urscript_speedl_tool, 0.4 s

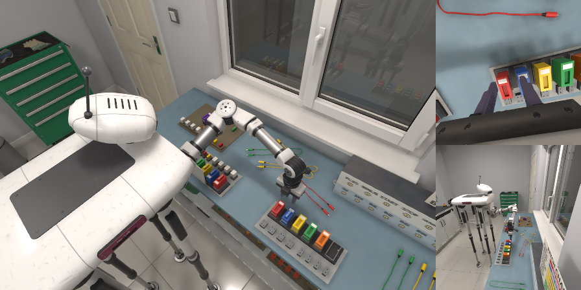R 206 995 548, 0 100 0, 71 0 -70, 44. Base. Camera 1127, -8 75 66, 99 10 0

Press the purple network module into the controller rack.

speedl(in_tool([0.073, -0.277, 0.000, 0.01, 0.01, 0.05]), a=5)
rq_move(152)
set_base([0.000, 0.000, 0.000])
